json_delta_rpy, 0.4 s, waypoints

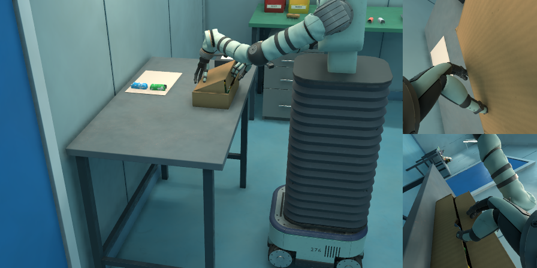R 415 -34 94, 49 37 -79, 31 77 56, 43, tips 13 11 105, 18 67 105, 4 67 105. L 571 11 81, 6 50 -87, -54 74 39, 74, tips 12 4 104, 19 -82 105, 4 -83 105. Base. Camera 121 1932 876, 20 -86 -47, -98 -22 -2

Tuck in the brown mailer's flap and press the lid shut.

{"right": {"position": {"x": -5.5, "y": -1.8, "z": -16.6}, "rotation": {"roll": -2.8, "pitch": 1.1, "yaw": -4.4}, "grip": 0.52, "thumb": {"thumb_x": -0.1, "thumb_y": 0.7, "thumb_z": 0.1}, "index": {"index_x": -0.1, "index_y": -0.3, "index_z": 0.1}, "middle": {"middle_x": -2.1, "middle_y": -1.4, "middle_z": 0.2}}, "left": {"position": {"x": -4.5, "y": 1.3, "z": -5.5}, "rotation": {"roll": -5.0, "pitch": -3.7, "yaw": 2.0}, "grip": 0.90, "thumb": {"thumb_x": 0.2, "thumb_y": 0.2, "thumb_z": -0.2}, "index": {"index_x": 2.0, "index_y": 3.8, "index_z": 1.0}, "middle": {"middle_x": 0.0, "middle_y": -0.2, "middle_z": 0.0}}}
